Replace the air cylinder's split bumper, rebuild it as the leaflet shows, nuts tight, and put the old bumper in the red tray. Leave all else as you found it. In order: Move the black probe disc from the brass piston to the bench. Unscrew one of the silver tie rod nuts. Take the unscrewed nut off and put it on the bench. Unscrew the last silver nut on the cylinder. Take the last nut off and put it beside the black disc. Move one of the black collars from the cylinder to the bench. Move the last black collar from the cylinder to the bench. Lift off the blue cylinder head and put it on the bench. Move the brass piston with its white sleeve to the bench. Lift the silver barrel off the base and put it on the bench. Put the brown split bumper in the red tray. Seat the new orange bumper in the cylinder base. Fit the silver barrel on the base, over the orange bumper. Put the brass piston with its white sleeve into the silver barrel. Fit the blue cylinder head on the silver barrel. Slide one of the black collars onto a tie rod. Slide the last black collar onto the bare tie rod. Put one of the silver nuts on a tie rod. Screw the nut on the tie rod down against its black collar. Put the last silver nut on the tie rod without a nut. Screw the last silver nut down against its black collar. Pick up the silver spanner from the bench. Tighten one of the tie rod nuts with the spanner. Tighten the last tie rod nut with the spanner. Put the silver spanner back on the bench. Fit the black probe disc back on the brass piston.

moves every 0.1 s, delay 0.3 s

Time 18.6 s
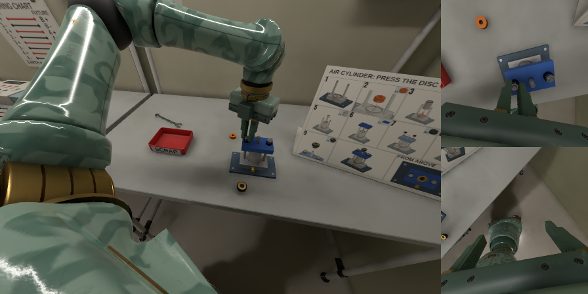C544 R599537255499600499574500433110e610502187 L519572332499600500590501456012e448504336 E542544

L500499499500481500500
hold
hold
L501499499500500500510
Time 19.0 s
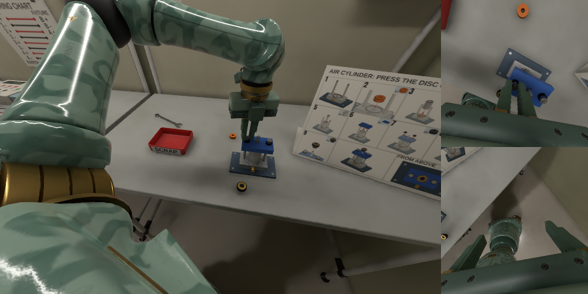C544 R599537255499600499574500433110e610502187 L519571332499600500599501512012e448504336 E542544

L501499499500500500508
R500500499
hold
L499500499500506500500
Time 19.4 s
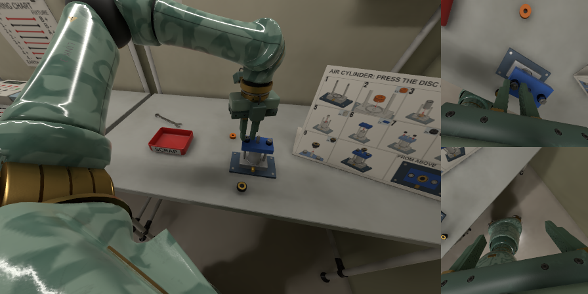C544 R599537255499600499574500433110e610502187 L519571332499600500599501513022e448504336 E542544

L499500499500527500500
L499500500500548500500
L499500500500557500500
L499500500500558500500
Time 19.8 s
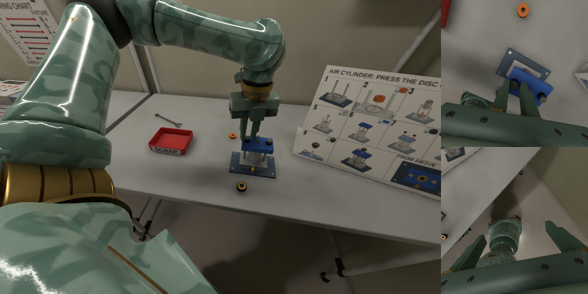C544 R599537254499600499574500433110e610502187 L519571332499600500600501505020e448504336 E542544

L500499500500559500500
L500499500500559500500
L499500500500559500500
L499500499500558500500
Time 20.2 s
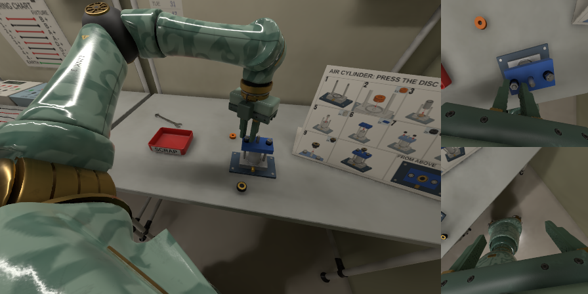C544 R599537254499600499574500433110e610502187 L519571332499600500562501422020e448513340 E542544

L499500499500559501500
L500500500500559501500
L500500500500559500500
L499500499500559500500
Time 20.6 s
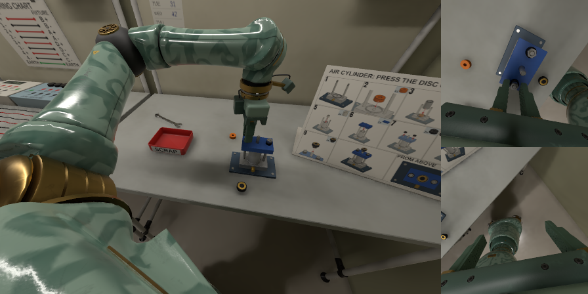C544 R599537254499600499574500433110e610502187 L519571332499600500480500402020e448521343 E542544

L499500499500559500500
L500500500500558500500
L500500500500559500500
L499500500500559500500
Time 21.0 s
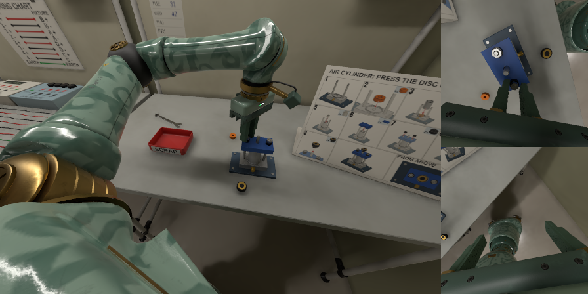C544 R599537254499600499574500433110e610502187 L519571332499600500412499452020e449528344 E542544

L499500499499559500500
L500500499499559500500
L500500500500559500500e503510501
L499500500500558500500e501502500
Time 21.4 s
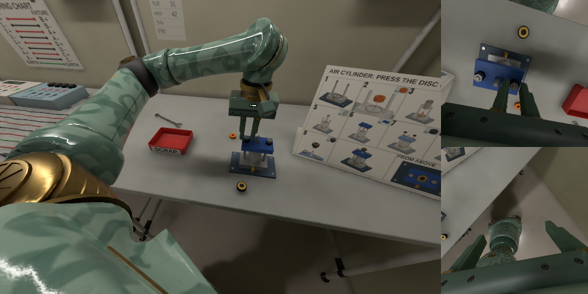C544 R599537254499600499574500433110e610502187 L519571332499600500407499537020e451535345 E542544

L499499499500559500500e501500500
L500499499500559500500e501501500
L500500500500559500500e500500500
L500499500499553500500e499499500
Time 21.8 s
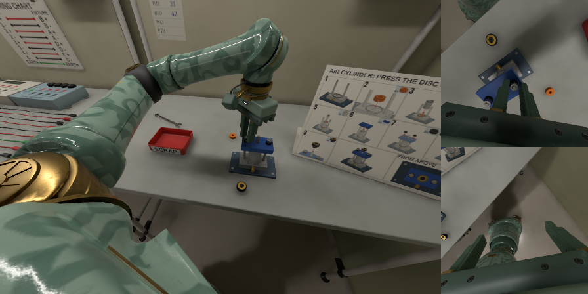C544 R599537254499600499574500433110e610502187 L519571332499600500468499595020e452537345 E542544

L499499500499532500500
hold
L500500499
hold
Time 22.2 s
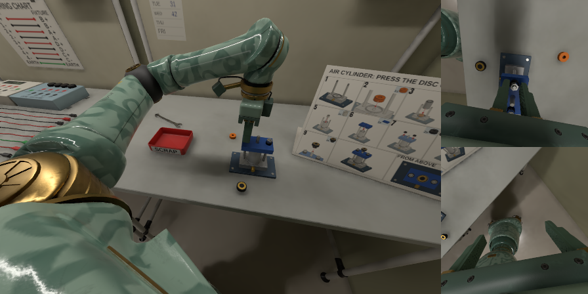C544 R599537254499600499574500433110e610502187 L519571332498600500535500594020e452537345 E542544

hold
L499500500500500500480
hold
L500499499
hold
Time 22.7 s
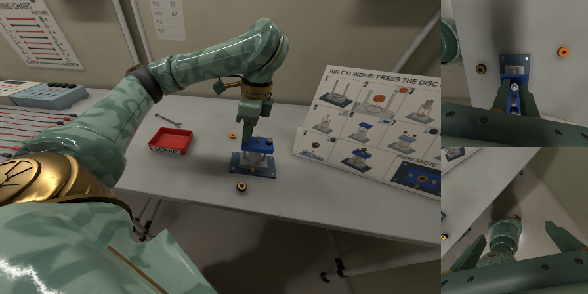C544 R599537254499600499574500433110e610502187 L519571332498600500539501592020e452537345 E542544

hold
L500499499501485500500
L500499499501462500500
L500499499501446500500
L500499499501442500500
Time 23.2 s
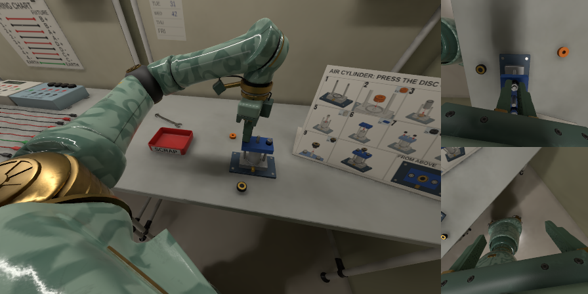C544 R599537254499600499574500433110e610502186 L519571332498600500531500595012e452537345 E542544

L500499500501442500500
L500499500501441500500
L500499500501441500500
L500499500501441500500
